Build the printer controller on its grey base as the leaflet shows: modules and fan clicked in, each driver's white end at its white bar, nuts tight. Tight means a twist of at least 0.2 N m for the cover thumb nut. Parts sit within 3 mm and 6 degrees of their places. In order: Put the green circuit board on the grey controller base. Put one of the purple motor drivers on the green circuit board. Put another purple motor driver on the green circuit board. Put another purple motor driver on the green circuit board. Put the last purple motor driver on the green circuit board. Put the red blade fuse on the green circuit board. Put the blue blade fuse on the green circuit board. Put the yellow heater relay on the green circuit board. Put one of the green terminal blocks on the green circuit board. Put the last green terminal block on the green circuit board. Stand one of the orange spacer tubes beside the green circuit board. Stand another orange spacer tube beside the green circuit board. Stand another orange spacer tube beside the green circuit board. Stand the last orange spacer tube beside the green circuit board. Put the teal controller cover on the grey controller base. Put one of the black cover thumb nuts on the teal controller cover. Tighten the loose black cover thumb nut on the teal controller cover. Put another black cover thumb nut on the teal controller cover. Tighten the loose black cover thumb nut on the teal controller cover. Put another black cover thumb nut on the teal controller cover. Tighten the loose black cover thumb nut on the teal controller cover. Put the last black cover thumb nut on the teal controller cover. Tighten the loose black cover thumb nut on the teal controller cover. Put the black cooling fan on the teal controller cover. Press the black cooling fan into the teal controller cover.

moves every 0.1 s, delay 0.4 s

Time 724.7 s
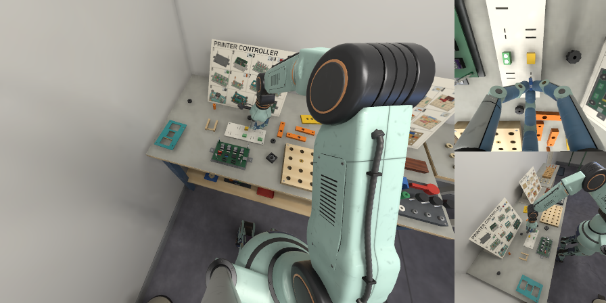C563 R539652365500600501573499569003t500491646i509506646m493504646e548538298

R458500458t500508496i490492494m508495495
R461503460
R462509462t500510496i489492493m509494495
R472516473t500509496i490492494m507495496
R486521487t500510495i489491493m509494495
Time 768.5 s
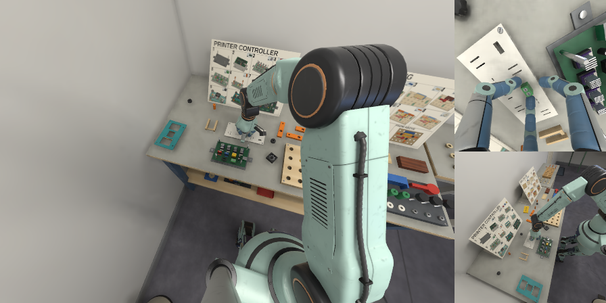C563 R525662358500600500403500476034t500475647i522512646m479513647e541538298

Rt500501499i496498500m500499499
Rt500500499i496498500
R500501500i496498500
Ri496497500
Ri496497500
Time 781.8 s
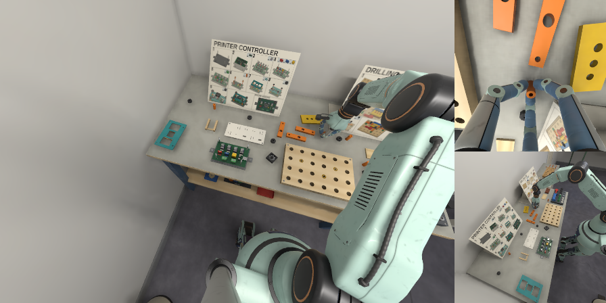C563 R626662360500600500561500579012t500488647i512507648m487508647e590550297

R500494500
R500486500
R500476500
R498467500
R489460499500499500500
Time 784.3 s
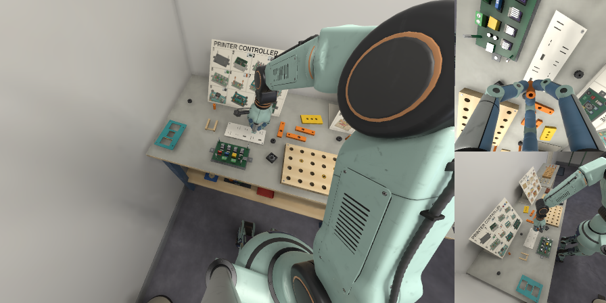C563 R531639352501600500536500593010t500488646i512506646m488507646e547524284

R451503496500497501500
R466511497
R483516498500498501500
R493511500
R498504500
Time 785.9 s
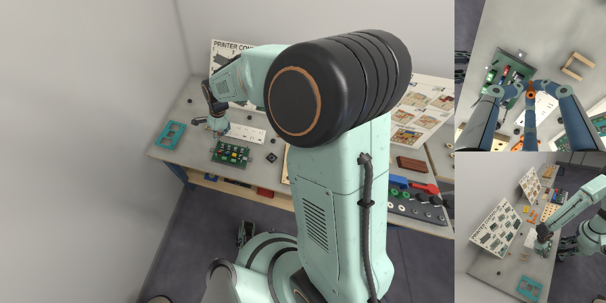C563 R494645349497600501526500596010t500488646i512506646m488507646e528530287

R500501500
R500502500
R500503500
Ri490493494m510496495
hold
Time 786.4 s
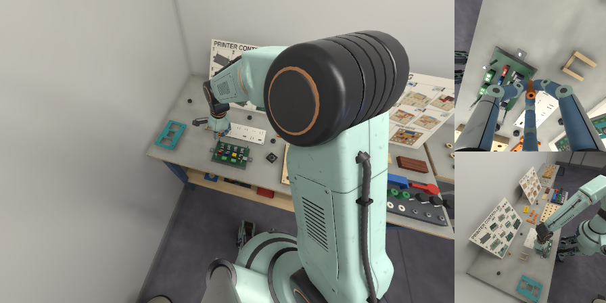C563 R494646349497600501526500596010t500488646i512506646m488507646e529531288

hold
R500505500
R500510500
R500514500
R500517500
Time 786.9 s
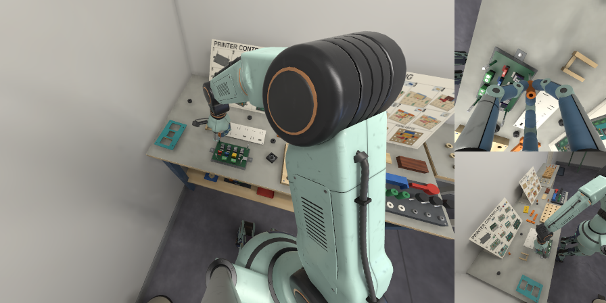C563 R494647349497600501526500596010t500488646i512506646m489507646e528531288

R501518500
R501517500
R500513500
R500509500i489495494m508495496
hold
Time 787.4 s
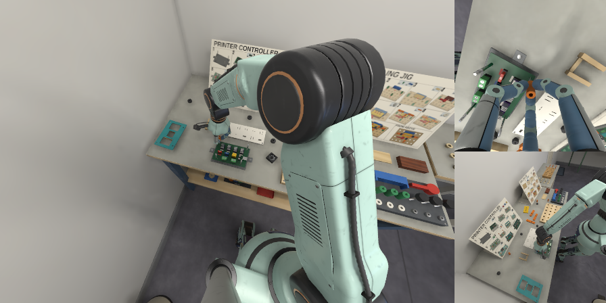C563 R494654349497600501526500596010t500488646i512506646m489507646e527534290

hold
Rt500506497i492496496m506496497
Rt500502499i497498499m502499499
Rt500499500i501500500m499501500
Rt500497500i503501500m497502500
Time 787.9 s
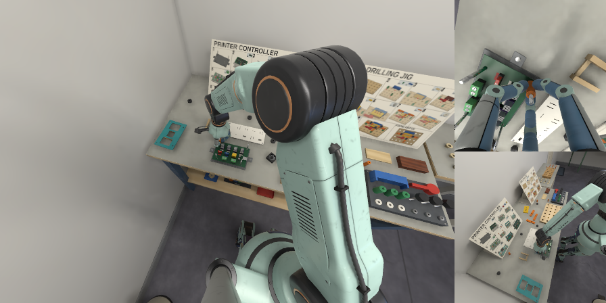C563 R494659349497600501526500596010t500488646i512506646m489507646e526537293

Rt500495500i504502500m496503500
Rt500493500i505503500m495503500
Rt500495500i503503500m497501500
hold
Ri500501500m499500501
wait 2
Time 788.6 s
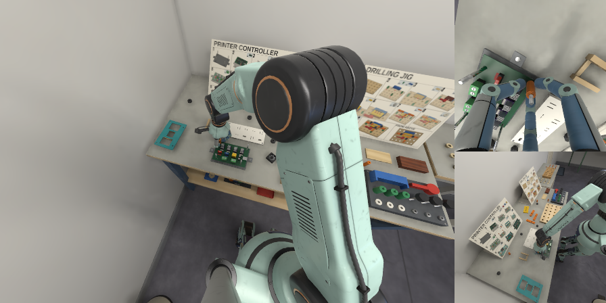C563 R494659349497600501526500596022t500481646i517508647m484510646e526537292

R500486500
R502471500t500499500i501501500m499500500
R511461501500501500500
R524459501500502500500
R541470502499503500500
R555484503499504500500
R561495504500505500500
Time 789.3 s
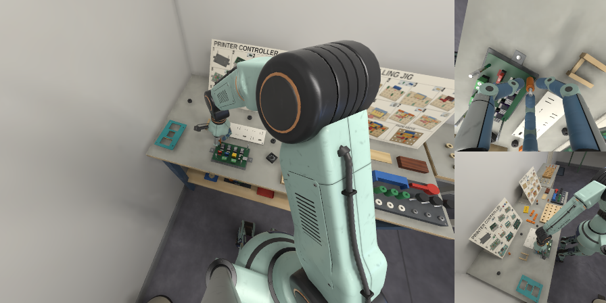C563 R494653349497600501526500596025t500480646i518510647m482510647e528534290

R563499503500506499500
R562500503499506499500
R563500503499506499500
R562500503500506499500
R561500503500507498500
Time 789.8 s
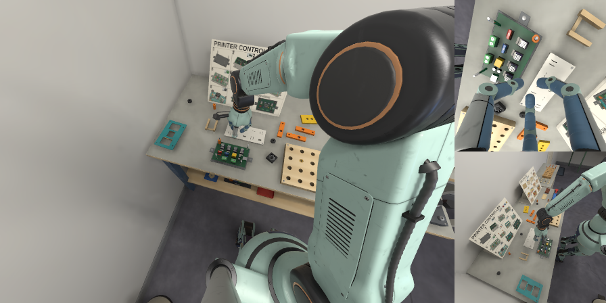C563 R518639350497600501533500595026t500479646i518511647m482510647e541524283

R561500503500507498500
R563501504500507499500
R563500504500508499500
R563500503500508499500
R562501503500507499500
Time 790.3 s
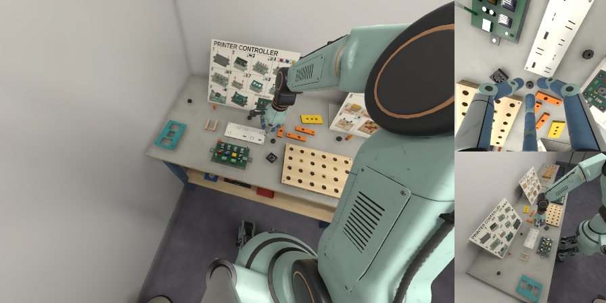C563 R551639351497600501544500590026t500479646i518511647m482510647e555522283

R562500503499507499500
R562500503499507498500
R561500503500507498500
R562501503500507499500
R563500503500507499500
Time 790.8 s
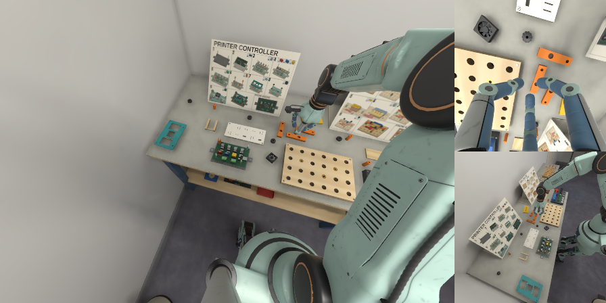C563 R586639352498600501556500583026t500479646i518511647m482510647e568525284

R563500503500506499500
R562501503500505499500
R563502503500505499500
R560504503500505499500
R551514503500504499500
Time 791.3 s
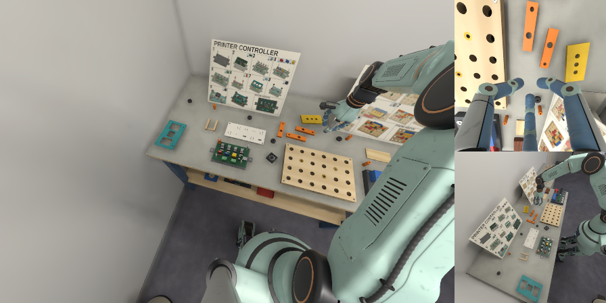C563 R620639353499600500566501575026t500479646i518511647m482510647e583534287

R540524502500503499500
R522528501
R507525501
R500514501501500499500
R499505500
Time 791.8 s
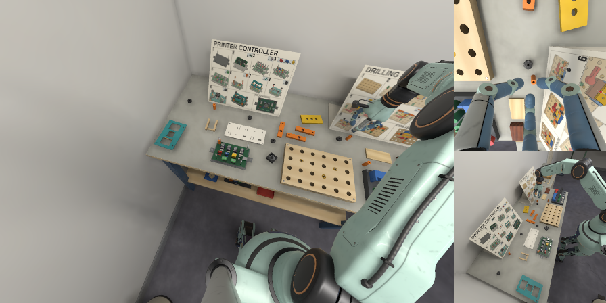C563 R652642355499600499573501568026t500479646i518511647m482510647e601551291

hold
hold
R498509500
R497518499
R498520499
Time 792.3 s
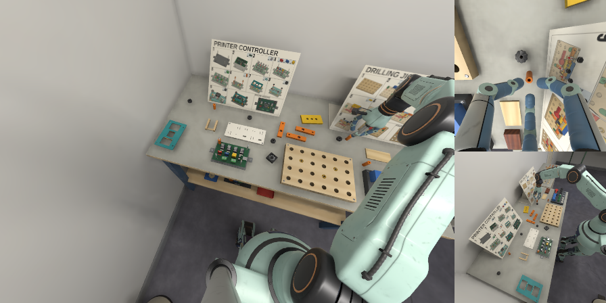C563 R658652355500600500574500567026t500479646i518511647m482510647e605559293

R500517500
R500514500
R500509500
R500505500
hold
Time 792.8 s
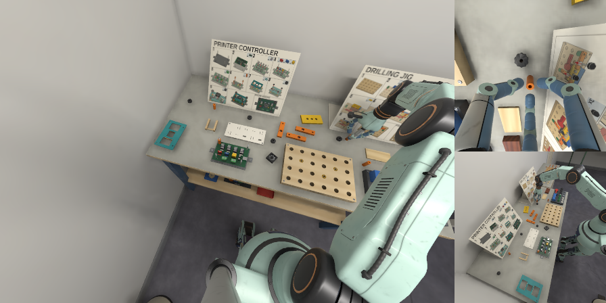C563 R657658354500600500574500567026t500479646i518511647m482510647e605561294

hold
Rt500504500i496497500m505497500
hold
Rt500504500i495497500m505497500
Rt500504501i495498500m505497500
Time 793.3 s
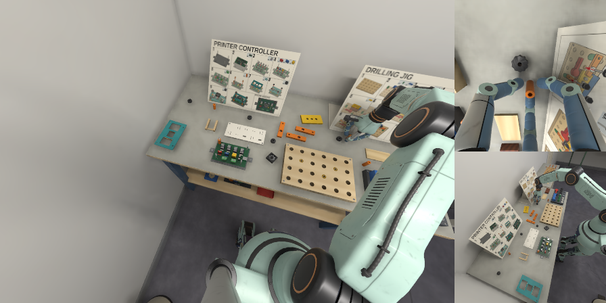C563 R657662354500600500574500567026t500479646i518511647m482510647e606563295

Rt500504501i495498500m505497500
Rt500505500i495497500m505497500
Rt500502499i498498499m503499499
Rt500505497i494496496m507496496
Rt500508495i490494493m511494492
